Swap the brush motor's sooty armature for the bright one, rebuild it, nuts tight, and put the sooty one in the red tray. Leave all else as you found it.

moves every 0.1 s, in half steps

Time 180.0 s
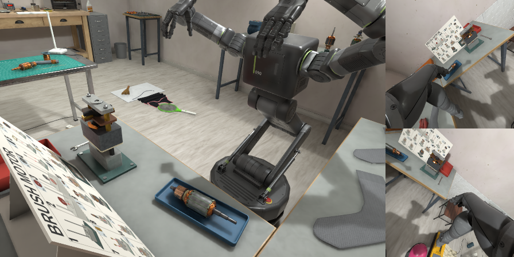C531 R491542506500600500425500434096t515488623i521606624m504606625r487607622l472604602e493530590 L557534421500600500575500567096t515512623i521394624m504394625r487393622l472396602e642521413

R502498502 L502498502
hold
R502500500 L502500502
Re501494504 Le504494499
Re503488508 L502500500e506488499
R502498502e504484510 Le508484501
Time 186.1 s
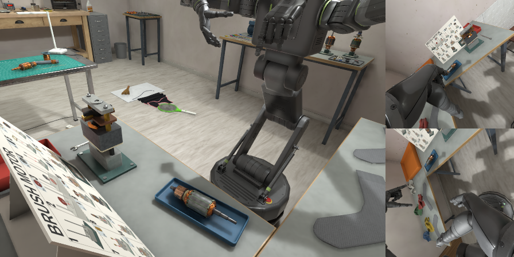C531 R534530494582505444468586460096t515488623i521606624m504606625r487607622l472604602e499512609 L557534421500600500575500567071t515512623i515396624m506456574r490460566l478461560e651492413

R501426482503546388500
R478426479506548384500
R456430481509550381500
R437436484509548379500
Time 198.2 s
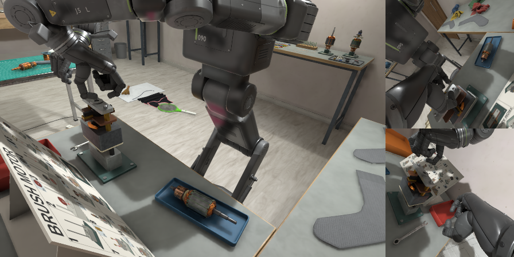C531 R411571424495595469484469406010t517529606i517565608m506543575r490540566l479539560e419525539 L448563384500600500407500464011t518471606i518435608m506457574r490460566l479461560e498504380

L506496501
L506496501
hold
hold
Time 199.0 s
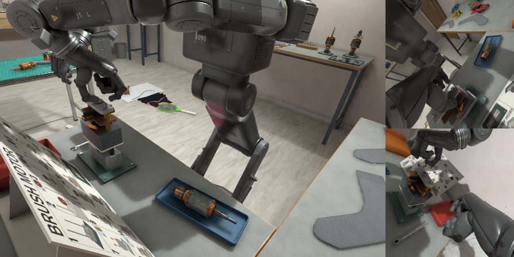C531 R411571424495595469484469406010t517529606i517565608m506543575r490540566l479539560e419525539 L448566384500600500407500464011t518471606i518435608m506457574r490460566l479461560e498506379

L502532500e500540498
L504526499
L502516502
hold
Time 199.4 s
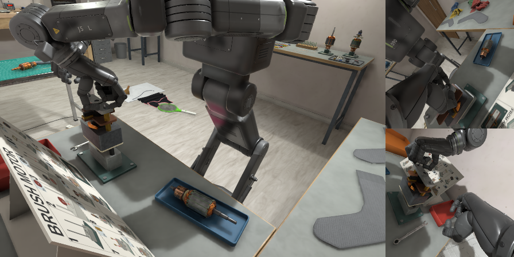C531 R411571424495595469484469406010t517529606i517565608m506543575r490540566l479539560e419525539 L448570384500600500407500463011t518471606i518435607m506457574r490460566l479461560e498511378

L502504502
hold
hold
Lt500495501i500504501
hold
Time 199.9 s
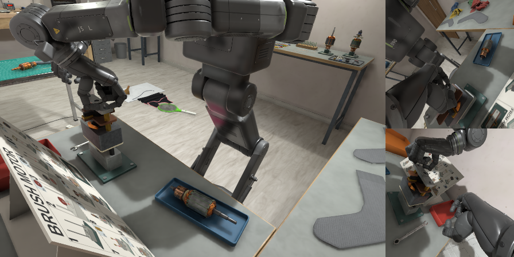C531 R411571424495595469484469406010t517529606i517565608m506543575r490540566l479539560e419525539 L448570384500600500407500463008t518469606i518436607m506457574r490460566l479461560e498511378

Li500504501
Lt500498500i501504501
Li501504501
Lt500499500i500504501
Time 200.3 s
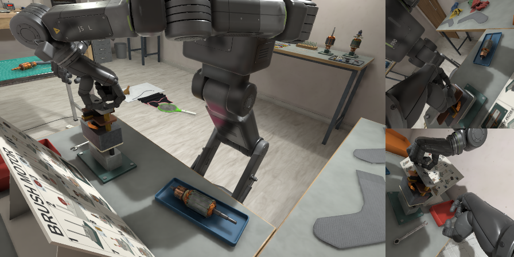C531 R411571424495595469484469406010t517529606i517565608m506543575r490540566l479539560e419525539 L448570384500600500407500463003t518466606i519441607m506457574r490460566l479461560e498511378

Lt500498500i500499500
Lt500497500
Lt500497500
Lt500497501i499499501
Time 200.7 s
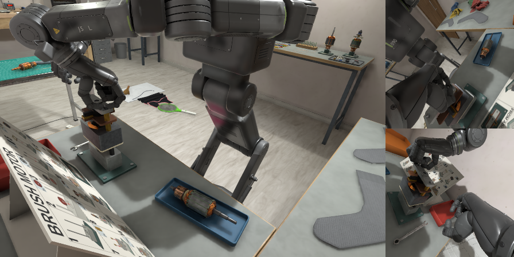C531 R411571424495595469484469406010t517529606i517565608m506543575r490540566l479539560e419525539 L448570384500600500407500463000t518463606i519440607m506457574r490460566l479461560e498511378

Li499499501
Lt500498501
Lt500503500
L504504501t501498498i501504499m500500498r500500498l500500499
Lt501493495i501509496m500500497r500500497l501500497
Lt501489493i502512494m500500497
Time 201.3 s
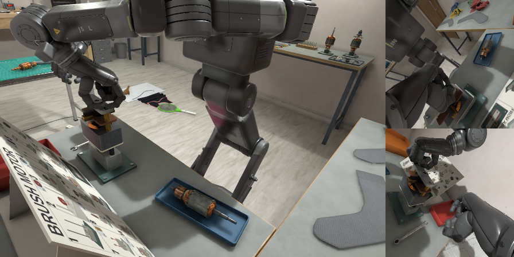C531 R411571424495595469484469406010t517529606i517565608m506543575r490540566l479539560e419525539 L448570384500600500407500463000t518462605i518441606m506457572r490460564l479461558e498511378

Li502511495m500500497r500500497l501499497
Lt501488494m500500497r500500497l501500497
Lm500500497r500500497l501500498
Lm500500497r500500497l500500498
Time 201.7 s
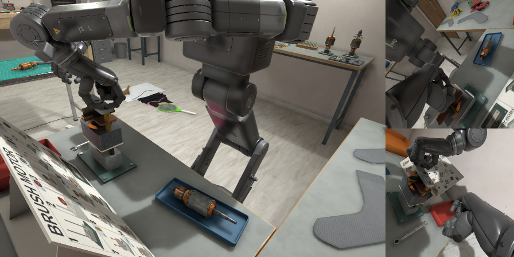C531 R411571424495595469484469406010t517529606i517565608m506543575r490540566l479539560e419525539 L448570384500600500407500463000t518462605i518441607m506456568r490460561l479461555e498511378

Lm500500497r500500497l500500498
hold
L502504500500476500500m500500497r500499498l500499498e507516491
L500504500500432502500
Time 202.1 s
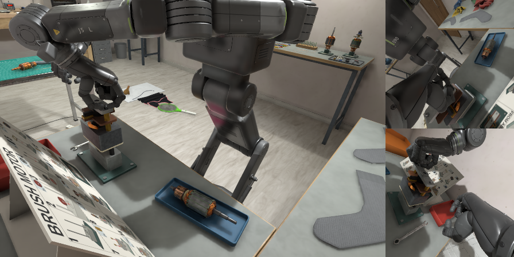C531 R411571424495595469484469406010t517529606i517565608m506543575r490540566l479539560e419525539 L448570384501600500411500454000t517462605i518441607m506456565r490460558l479460552e498512378

L500504500500396502500
L498504498500382502500t502489493i502512494m500499498r499499499l500499499
L496504499500380500500e575508411
L493504497500378502500
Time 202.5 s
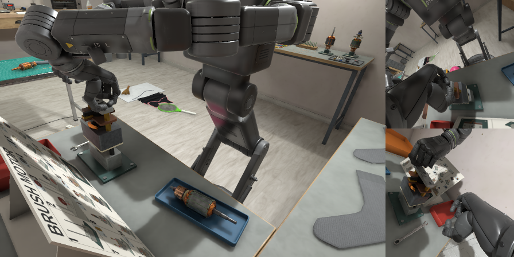C531 R411571424495595469484469406010t517529606i517565608m506543575r490540566l479539560e419525539 L448570384501600499468500405000t519462605i518441607m506455563r490459557l478459551e509515363

L493504495500376502500r500499499l500499499e598488414
L493504493500378502500
L493504493500380502500e594466441
L494504491500380502500e584448456
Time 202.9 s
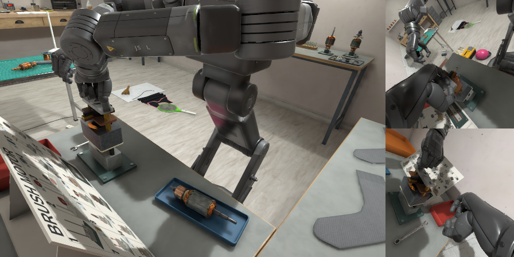C531 R411571424495595469484469406010t517529606i517565608m506543575r490540566l479539560e420525539 L448570384501600499546499411000t521462605i518441606m506455563r490458556l478458551e528511348

L494504491502390502500e563430476
L494504491502406502500e538424494
L494506489500420502500e509408517
L494506491500428500500
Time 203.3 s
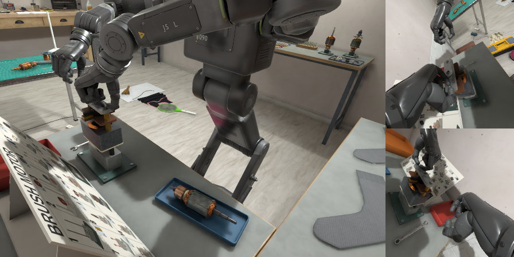C531 R411571424495595469484469406010t517529606i517565608m506543575r490540566l479539560e419525539 L448570384500600500588500453000t521463606i519442606m506455563r490458556l478458551e536496346

L496504490500444500500
L496504490500458500500t497487493i502509495r500499500
L496504490500468500500
L496504490500472500500e462428567
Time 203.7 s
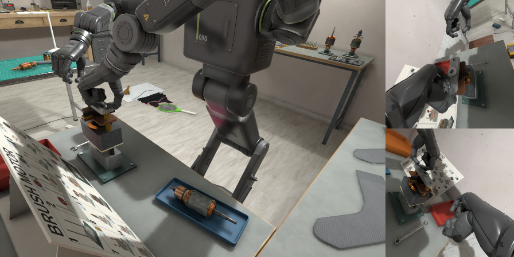C531 R411571424495595469484469406010t517529606i517565608m506543575r490540566l479539560e419525539 L448570384500600500598500479000t520464606i519443606m506455563r490457556l478458551e532479355

L494504489500472500500e454426582
L498504490500472498500e461444573
L498506490500470498500e490490516
L498504488500470498500e511526470
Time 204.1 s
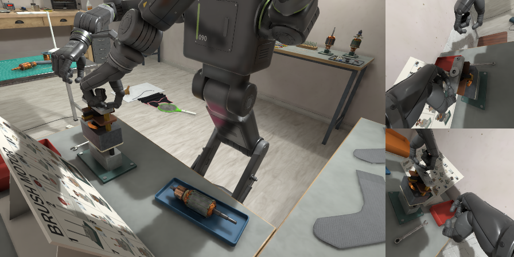C531 R411571425495595469484469406010t517529606i517565608m506543575r490540566l479539560e419525539 L448570384500600500600500497000t519464606i519443606m506455563r490457556l478458551e527468366

L500506488500458500500e516546451
L500504488500436500500
L500504488500414500500e485548480
L498504488498396500500e467568483
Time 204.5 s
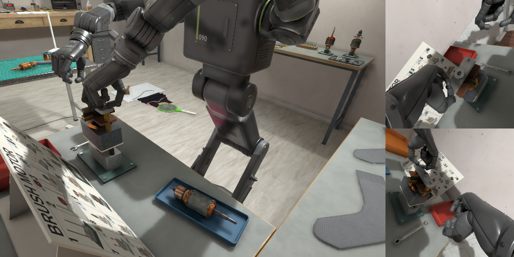C531 R411571424495595469484469406010t517529606i517565608m506543575r490540566l479539560e419525539 L448570384500600500592500540000t518464606i519443606m506455563r490457556l478458551e528476359

L500504488498384500500e451590485
L500504488500380500500e435572512
L502504488500378500500e426544542
L502504489500378498500e424530559
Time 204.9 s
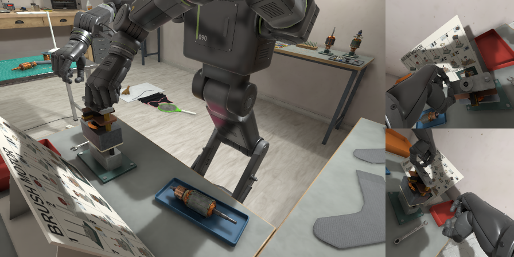C531 R411571424495595469484469406010t517529606i517565608m506543575r490540566l479539560e419525539 L449570384499600500536500593000t518465606i519444606m506455563r490457556l478458551e517489361

L503504491500376498500e431558547
L501504492500376500500e440598532
Re500498502 L503504491500378500500e449624526
L505504493500378498500e455592537
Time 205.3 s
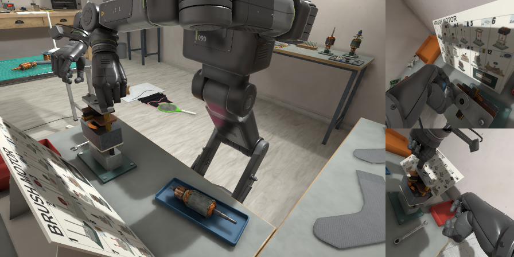C531 R411571424495595469484469406010t517529606i517565608m506543575r490540566l479539560e419526539 L448570384499600500457499590000t515465606i519444606m506455563r490457556l478458551e506504368

L505504495501384496500e459538549
L505504495500418498500e472502539
L505504495500460500500
Lt504486492i501508496
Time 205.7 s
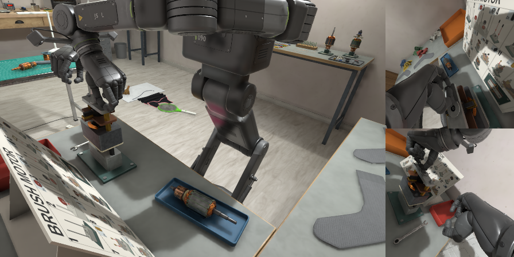C531 R410571424495595469484469406010t517529606i517565608m506543575r490540566l479539560e419525539 L449570384500600500421500562000t515464605i519443606m506455563r490457556l478458551e501508374

hold
hold
L505500495t502492496i501504498
L505498495t500499500i500501500
Lt500501500i500499500
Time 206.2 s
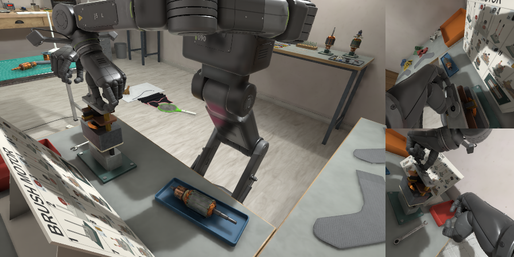C531 R411571424495595469484469406010t517529606i517565608m506543575r490540566l479539560e419525539 L449570384500600500421500562000t516465606i519444606m506455563r490457556l478458551e501508374

L505498493500508500500t500502500i500498500
L505500495500544500500t500502500i500497500e510496484
Re500496502 L505500495500586500500t500503500i500497500e525504464
L505498495500612500500
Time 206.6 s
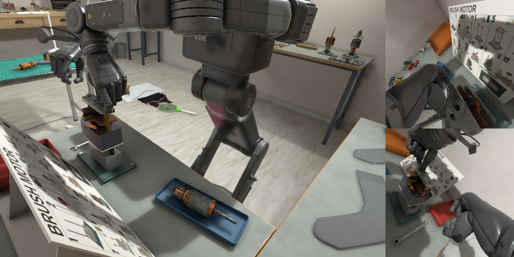C531 R410571424495595470484469406010t517529606i517565608m506543575r490540566l479539560e419525539 L449570383500600500449500586006t516468606i519440606m506455563r490457556l478458551e503508371

L503498495500620500500e548472446
Re503502504 L503498495498620500500
L504498497498620500500
L504500497500622500500t498499499
